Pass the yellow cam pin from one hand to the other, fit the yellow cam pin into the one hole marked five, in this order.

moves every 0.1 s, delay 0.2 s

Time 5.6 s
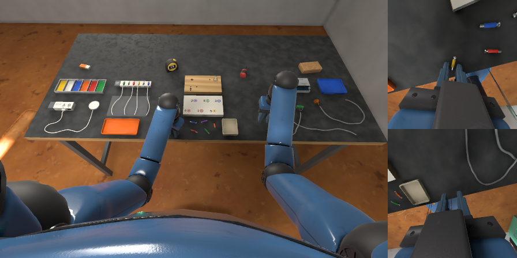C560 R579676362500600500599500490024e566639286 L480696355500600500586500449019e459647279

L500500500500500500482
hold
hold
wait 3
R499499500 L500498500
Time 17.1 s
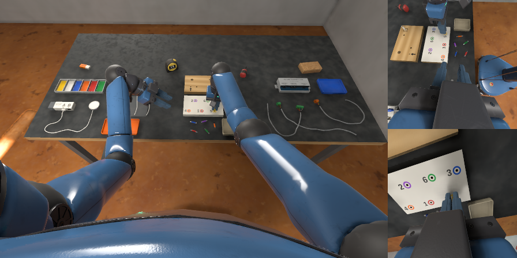C560 R529689387500600500599500489006e544616310 L477661374571570503491514401030e445640295

hold
hold
R500497500
R500488500
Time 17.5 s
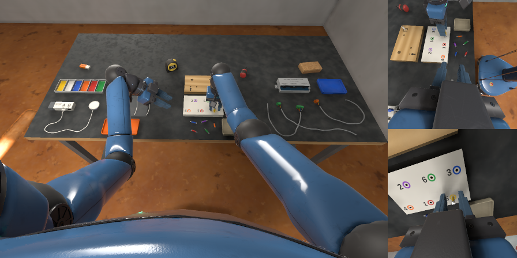C560 R529689387500600500599500490030e544616310 L477661374571570503491514401030e445640295

R500477500
R500467500
R500462500
R500466500
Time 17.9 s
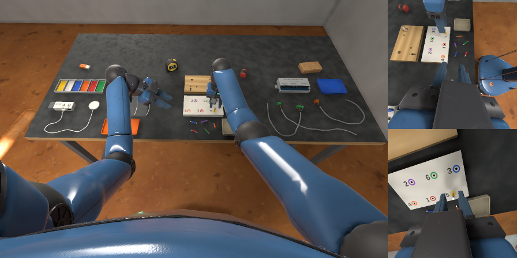C560 R529682387500600500599500490030e544617309 L477661374571570503491514401030e445640295

R500476500
R500487500
hold
hold
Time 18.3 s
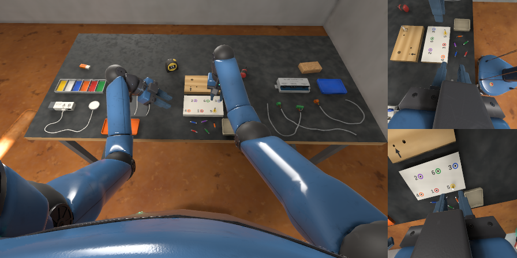C560 R529669388500600500599500490030e544617309 L477661374571570503491514401030e445640295

hold
hold
hold
hold
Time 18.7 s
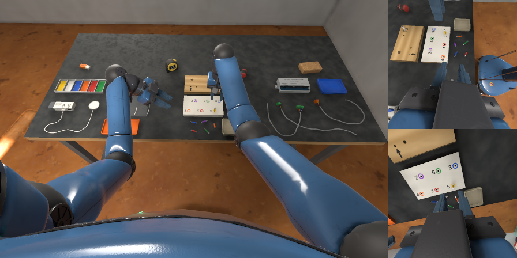C560 R529669387500600500599500490030e544617309 L477661374571570503491514401030e445640295

hold
hold
hold
hold
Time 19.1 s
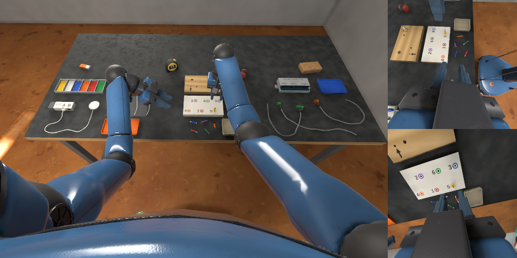C560 R529669387500600500599500490030e544617309 L477661374571570503491514401030e445640295

done
